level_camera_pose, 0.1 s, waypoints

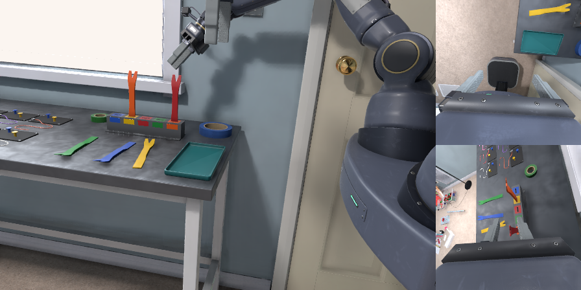R -129 112 1068, -63 75 -19, 17 38 91, 38. L 1 16 646, 0 100 0, 18 0 98, 110. Camera 344, 2 33 94, 100 -7 0
R468528517437575481517538591038 L500504412500600500518500598110

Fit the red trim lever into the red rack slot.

R479528515442578478517538591038
